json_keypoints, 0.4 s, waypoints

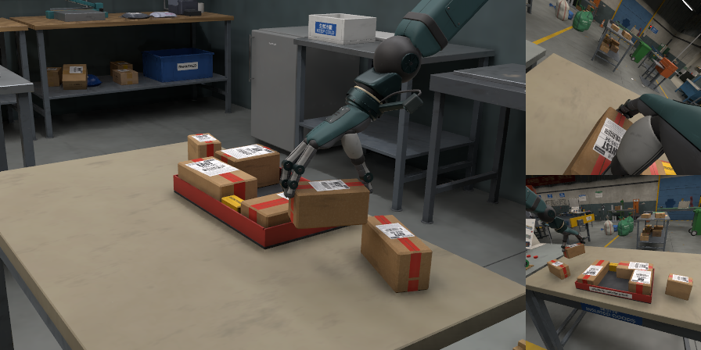R 141 659 1003, -12 7 -99, 32 95 3, 96, tips 15 -18 120, 21 112 121, 4 111 122. Base. Camera -644 1254 1358, 81 -49 -32, -51 -86 1
{"arm": {"points": [155.7, 651.0, 1121.6, 122.4, 604.5, 1001.2, 160.0, 714.2, 1004.4], "thumb": [14.9, -18.0, 119.7], "index": [21.4, 111.7, 120.7], "middle": [4.1, 110.6, 122.5]}, "base": [0.0, 0.0, 0.000]}

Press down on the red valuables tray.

{"arm": {"points": [155.4, 651.2, 1122.0, 122.3, 604.7, 1001.5, 160.0, 714.4, 1004.7], "thumb": [14.7, -2.8, 123.7], "index": [20.4, 95.1, 125.6], "middle": [4.1, 100.8, 124.2]}, "base": [122.2, 4.8, 0.079]}
